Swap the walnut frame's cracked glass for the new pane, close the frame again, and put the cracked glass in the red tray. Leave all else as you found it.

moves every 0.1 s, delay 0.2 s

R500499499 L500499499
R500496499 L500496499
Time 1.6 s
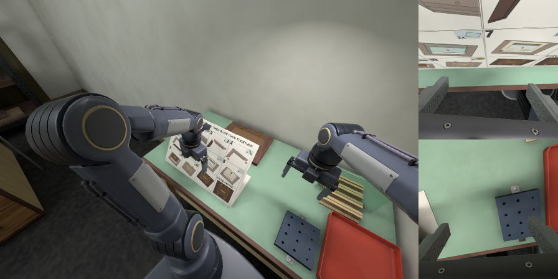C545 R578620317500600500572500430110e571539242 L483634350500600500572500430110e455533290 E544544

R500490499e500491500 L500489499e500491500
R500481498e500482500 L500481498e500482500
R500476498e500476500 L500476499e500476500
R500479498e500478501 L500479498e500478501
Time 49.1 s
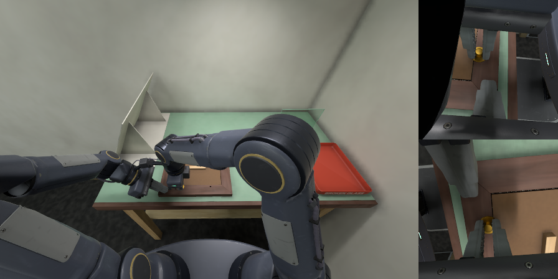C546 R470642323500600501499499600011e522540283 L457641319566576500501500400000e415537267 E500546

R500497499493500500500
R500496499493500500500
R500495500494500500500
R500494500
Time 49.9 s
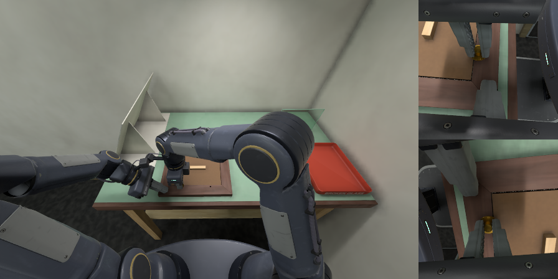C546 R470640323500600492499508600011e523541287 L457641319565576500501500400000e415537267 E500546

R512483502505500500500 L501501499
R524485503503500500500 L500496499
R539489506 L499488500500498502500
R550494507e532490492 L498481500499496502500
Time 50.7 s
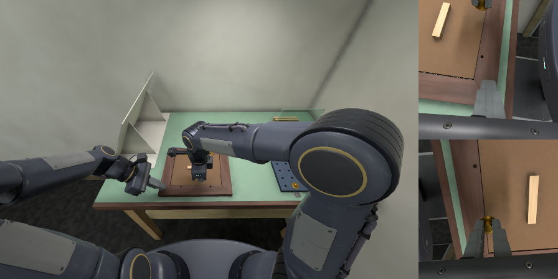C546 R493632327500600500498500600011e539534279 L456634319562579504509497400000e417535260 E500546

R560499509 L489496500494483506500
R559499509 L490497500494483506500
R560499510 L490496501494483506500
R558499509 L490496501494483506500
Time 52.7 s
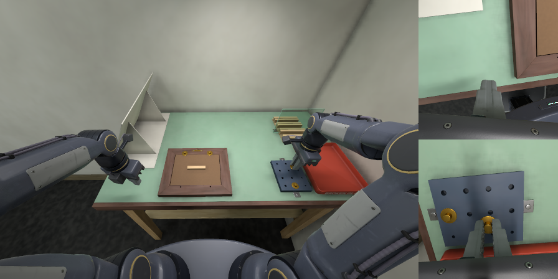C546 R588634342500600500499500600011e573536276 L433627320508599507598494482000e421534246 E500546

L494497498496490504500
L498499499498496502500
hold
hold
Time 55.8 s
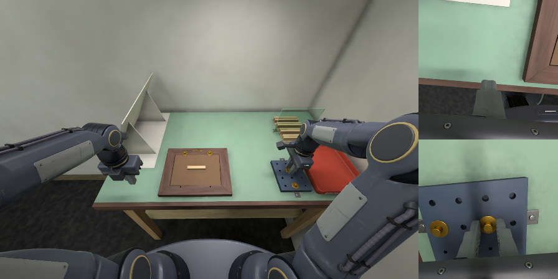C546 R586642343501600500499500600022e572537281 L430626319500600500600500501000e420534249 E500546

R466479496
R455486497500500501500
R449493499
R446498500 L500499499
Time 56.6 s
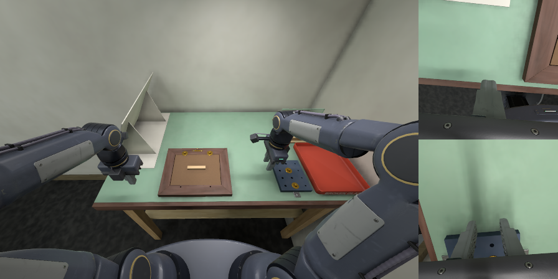C546 R557632342500600500499500600032e566534275 L430626319500600500600500501000e420534249 E500546

R446500500
R445500500
R444501500
R446501500
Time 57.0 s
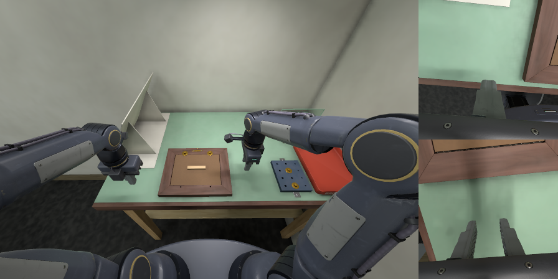C546 R534633343500600500499500600032e557534279 L430626319500600500600500501000e420534249 E500546

R445501501
R445500501e466507510
R445500500
R445500500
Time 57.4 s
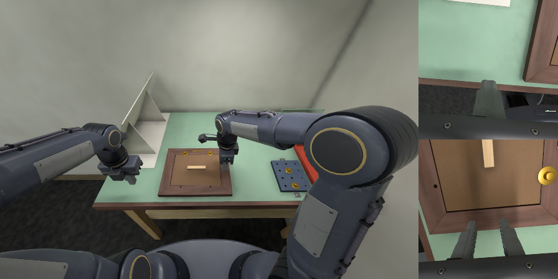C546 R512633343500600500500500600032e546536284 L430626319500600500600500501000e420534249 E500546

R449501500
R468501500
R488500499
hold
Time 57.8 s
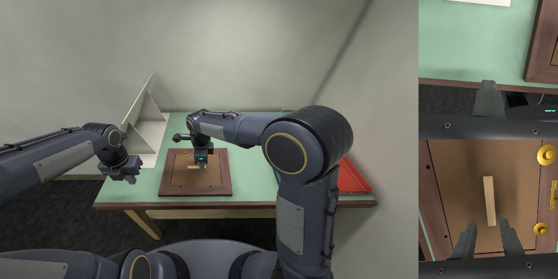C546 R489633344500600500500500600032e532539288 L430625319500600500600500501000e420534249 E500546

hold
hold
hold
R502499500
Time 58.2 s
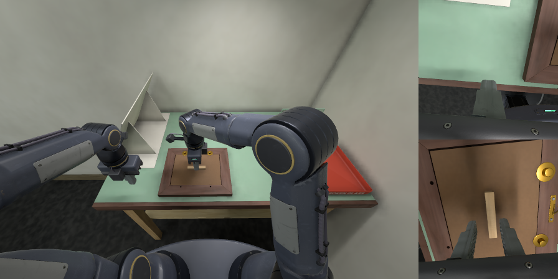C546 R486634343500600500499500600032e530540289 L430625319500600500600500501000e420534249 E500546

hold
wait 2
R500507500
R498514502
R498516502
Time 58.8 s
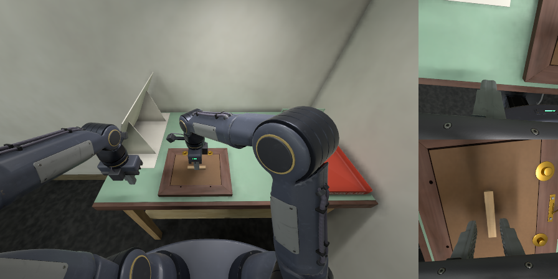C546 R486634344500600500499500600032e530540289 L430625319500600500600500501000e420534249 E500546

R498513501500499500500
R500510500
R501508500
R501505499
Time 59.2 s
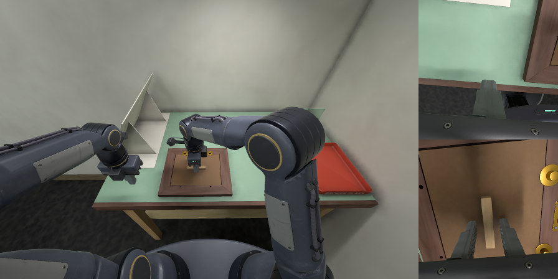C546 R485640345500600500499500600032e528542291 L430625319500600500600500501000e420534249 E500546

hold
hold
hold
R501499500500500500468
hold
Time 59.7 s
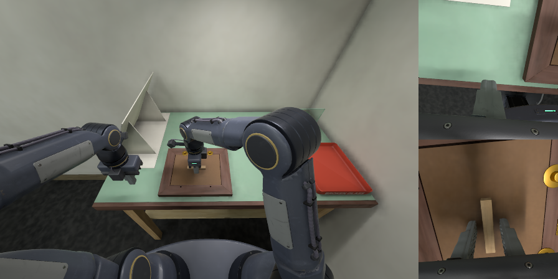C546 R485642345500600500499500600032e528543292 L430625319500600500600500501000e420534249 E500546

hold
hold
hold
hold
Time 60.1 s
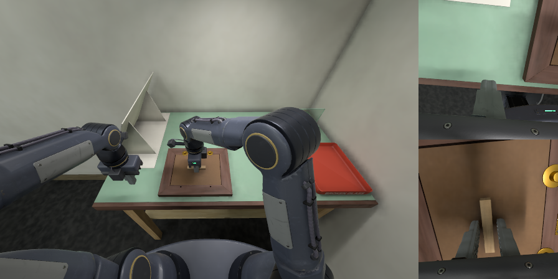C546 R485642345500600500499500600017e528543292 L430625319500600500600500501000e420534249 E500546

hold
hold
R500498499499500500500 L500499499500500500540
R500498499498500500500 L500499499500500500540
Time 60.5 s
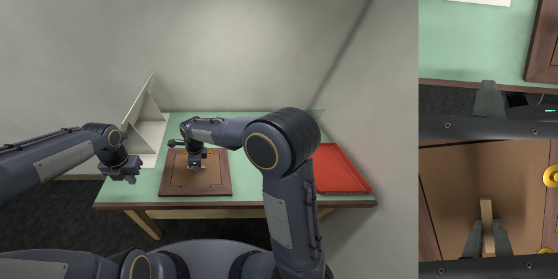C546 R485642345500600500499500600014e528543292 L430625319500600500600500501000e420534249 E500546

R500497499497501500500 L501499499500500500540
R501497499497501500500 L501499499500500500540
R501497499497500500500 L501500499500500500540
R501498498497500500500 L501500499501500500540
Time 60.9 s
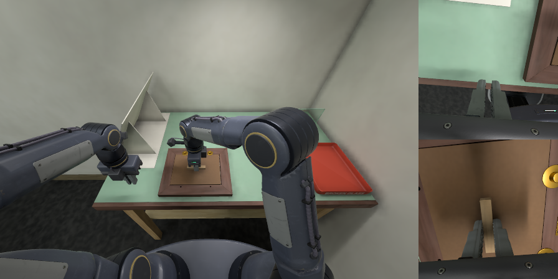C546 R485641345500600497499503600014e528543293 L430625319500600500600500501014e420534249 E500546

R500498496 L501499499501500500540
R501498495 L501499499500500500540
R501498494 L501499499500500500540
R501497494 L501499499500500500531
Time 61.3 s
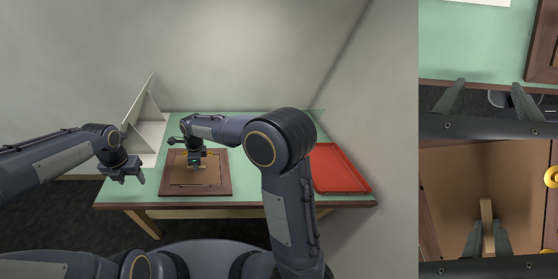C546 R485641344500600494499506600014e528544294 L430625319500600501600500501072e420534248 E500546

R501492493
R502487494500501500500 L501499499
R507486495500504500500 L503500500
R512488497500508500500 L507500502
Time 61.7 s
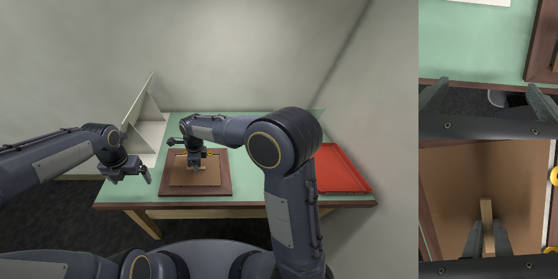C546 R485639342500600493500507600014e529543293 L430625319500600500600500501110e421534248 E500546

R519492498500514500500 L517500506
R524496499500517500500e508493490 L528500512
R528498500501519499500e509493490 L540501518
R528499501501519499500e510494492 L547501521
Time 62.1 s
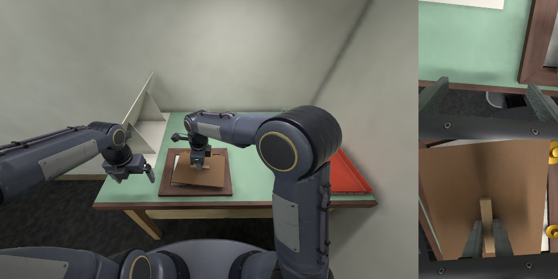C546 R491635341499600493514507599014e532540290 L434626321500600500600500501110e420534250 E500546

R528500501501520499500 L552501522500500500500
R528500500501520499500 L553501524
R528499500501520499500 L551501526
R528499500501519499500 L547501529
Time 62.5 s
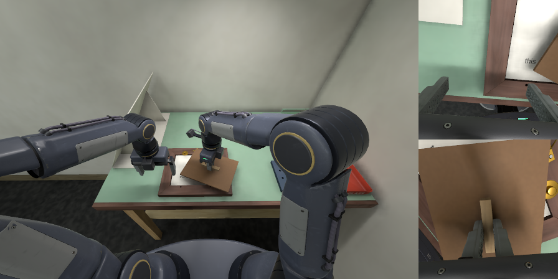C546 R502635342499600495541505591014e536537286 L453626330500600500600500501110e419535265 E500546

R528499500500519499500 L543501534
R528500500500520499500 L539502540
R527500501501520500500 L534502542
R528499500501520499500 L531503544e522521544
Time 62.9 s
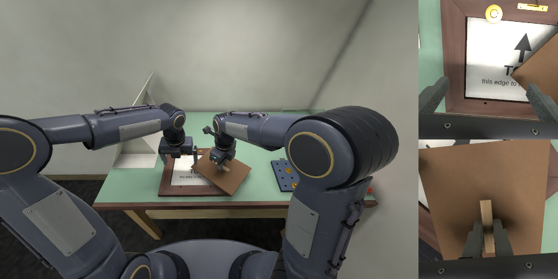C546 R513635342499600496564504576014e540535283 L472627343500600500600500501110e425539284 E500546

R528499500501520499500 L525506542e520523540
R528499500501519499500 L517510538
R528500500501520499500 L509514534
R528499500500520499500 L504515529
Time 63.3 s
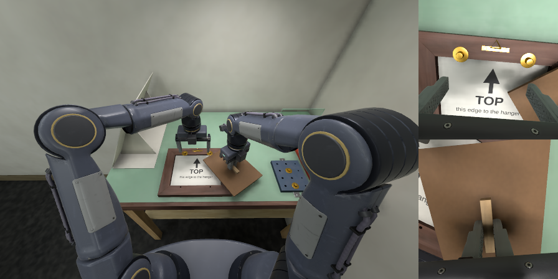C546 R524636342499600498584502555014e544534281 L484629361500600499600500501110e434547302 E500546

R527499500500519499500 L500511517
R528499500501520499500
R527500499501519499500e502499498 L500499500
R525501500501518499500e501500500
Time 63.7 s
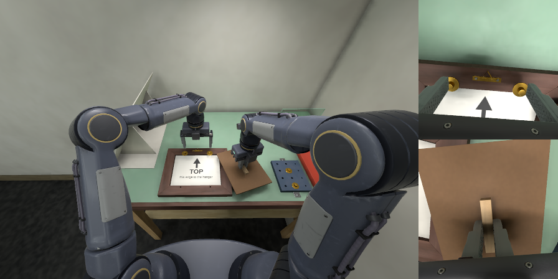C546 R536636343499600499596501529014e547534279 L485635371500600499600500501110e439555311 E500546

R521506501501515499500e500501504
R517510500501512500500e499502507
R510515499500507500500e496504510
R504516499500503500500
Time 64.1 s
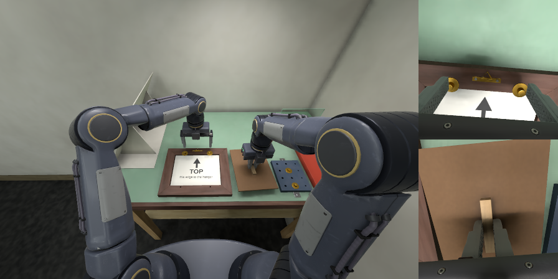C546 R546638343500600500600500506014e548533279 L485634371500600500600500501110e439555311 E500546

R501513499
R500509499
R499504499
hold
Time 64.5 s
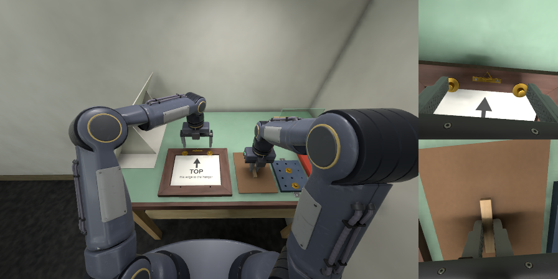C546 R548644343500600500600500501014e547535282 L485634371500600500600500501110e438555311 E500546

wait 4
R499499499
hold
hold
hold
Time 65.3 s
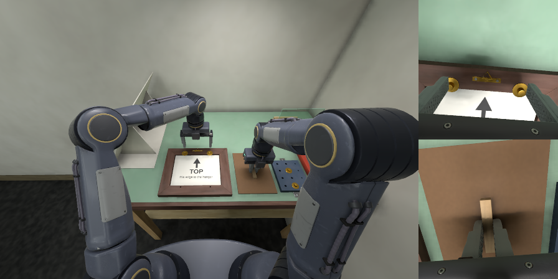C546 R547645343500600500600500501014e547535283 L485634371500600500600500501110e438555311 E500546

R499499499500500500518
hold
hold
hold
hold
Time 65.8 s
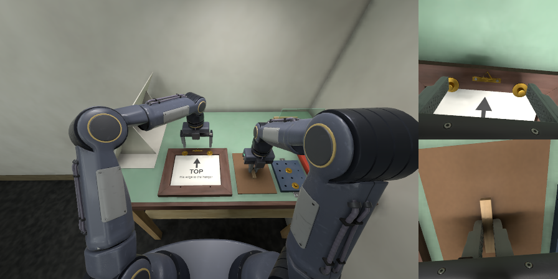C546 R547645343500600500600500501014e546535283 L485634371500600500600500501110e438555311 E500546

hold
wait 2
R501487501501500500540 L499506499
R502475504503499500540 L499512500
R505471511507498499540 L498515499
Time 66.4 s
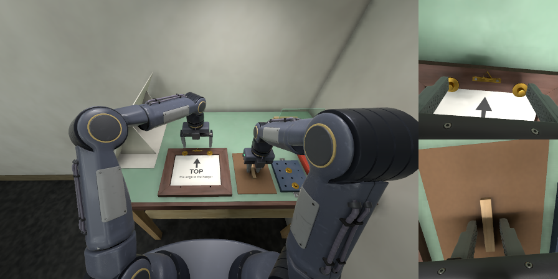C546 R547645343500600500600500501032e546535283 L485634371500600500600500501110e438555311 E500546

R508476518510496498540 L498513498
R512483526513494496540 L499509496
R515487532516493495540 L499505492
R517491532517492494538 L500501487
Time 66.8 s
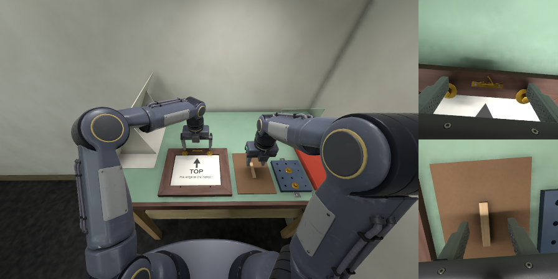C546 R549635347501600508600499504061e550533277 L485640371500600500600500501110e438556312 E500546

R518492530517491493500 L500500480
R519492529516491492500 L500499472
R519491528516491492500 L500499465
R517490527516491491500 L500499461
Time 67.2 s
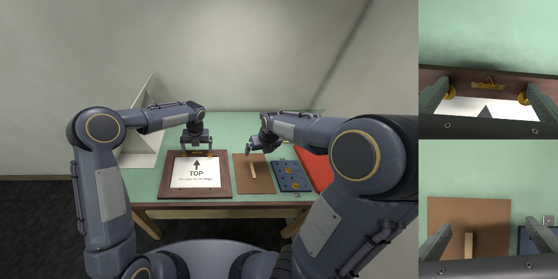C546 R556631360507595531598489514110e552533276 L485641366500600500600500501110e437554310 E500546

R517490526516490491500 L501499459
R515489524515490490500 L501499460
R514489522514490490500 L501499465e493490485
R512489521513489490500 L500499471
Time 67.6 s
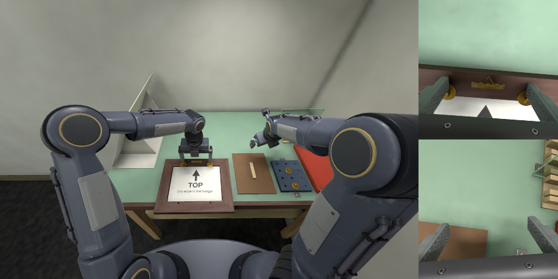C546 R563627372512585552593473523110e552533277 L485641352500600501600500501110e434547302 E500546

R512490521513489489500 L499500478
R511490519513489489500 L500500485
R508491517512488489500 L500499490
R507491515512488489500
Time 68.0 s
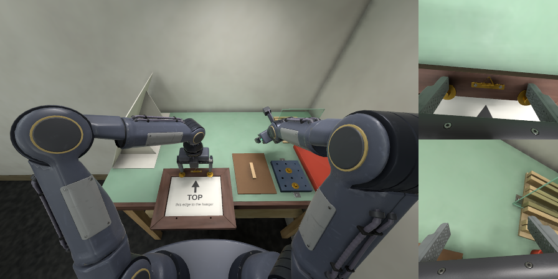C546 R568623382514572568584455529110e552534279 L485641340500600501600500501110e432544296 E500546

R504491513511488489500 L500496499
R502492512511488489500 L500490502
R500492511511487489500 L501484504
R498493510511487489500e504505511 L506480505501500497500
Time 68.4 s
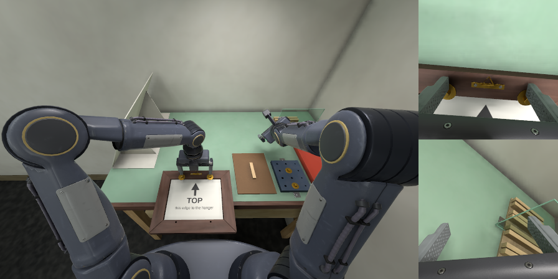C546 R571620388511557581570437534110e552535283 L485641338500600500600500501110e432543295 E500546

R496494508510487489500e505505510 L513479505502499493500
R495496506509486490500e503506511 L523483505504498489500
R492497505509485490500e502506512 L531488505505497485500
R491497503509486491500 L536491505505497482500
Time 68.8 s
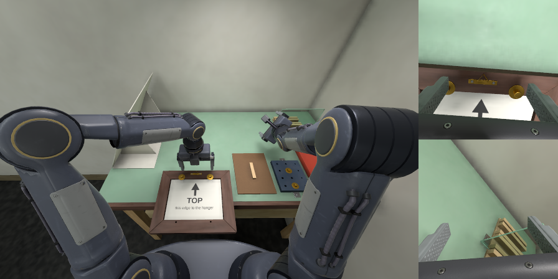C546 R571617393504543590553423535110e553537287 L488634340504600501600496501110e431542293 E500546

R489497501510485491500 L537492505505496480500
R488497499510485491500 L535492505505495481500
R486497498510485492500 L534490505505494481500
R484497496509484493500 L532489506505493481500
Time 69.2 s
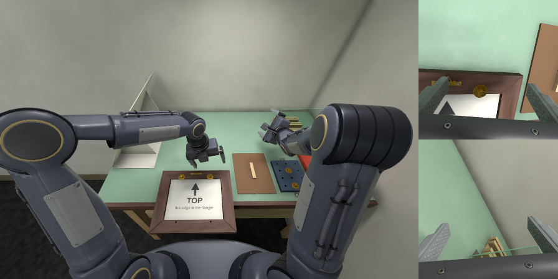C546 R567617395489532594534412533110e554539291 L501629343527596509596472505110e429542292 E500546

R484498494509484493500 L529488507505492481500
R484498492510484493500 L526488508505491482500
R482498490510483494500 L524488510505490482500
R482497487510483495500 L520488511505490483500
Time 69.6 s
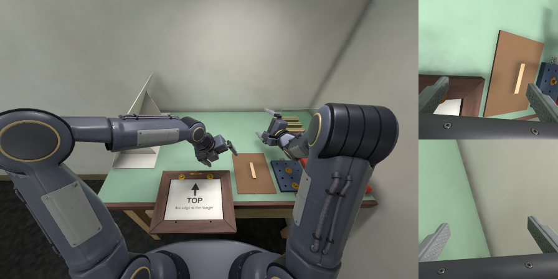C546 R561616394472521593517405527110e555542295 L515625345550585519585448511110e428542292 E500546

R483496485510483496500 L516488512504489484500
R483496482510483497500 L512489513504487485500
R483496481510483498500 L509489515504486485500
R484496479510483499500e504509512 L504489516505486486500
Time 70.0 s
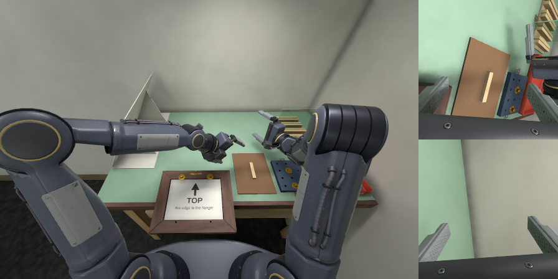C546 R554615389451512587504401516110e558545299 L523621350565569532567428518110e428542293 E500546

R486496479510484500500 L500490517505485488500
R491497485506489500500 L496490517505484489500
L493490518505483489500
L488490518505483490500
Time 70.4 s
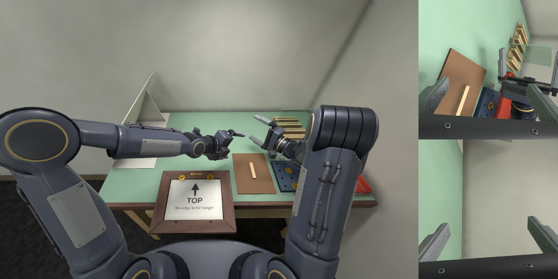C546 R548614381433501574500400502110e560548303 L525617357568554550548416525110e433540291 E500546

L484491518504483491500
L480492517505482493500
L477494516505481494500e520495492
L474495514505480495500
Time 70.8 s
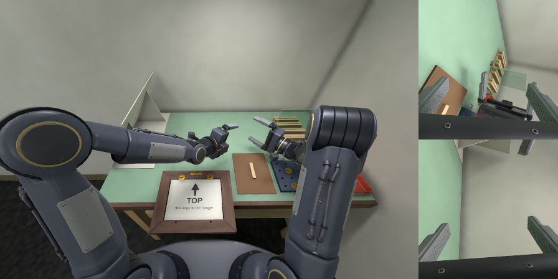C546 R547614380430500571500400500110e561548304 L521613365561540568528409529110e440537288 E500546

L471496513505481496500
L468497511505480497500
L466498508504480498500
L465499505504480498500
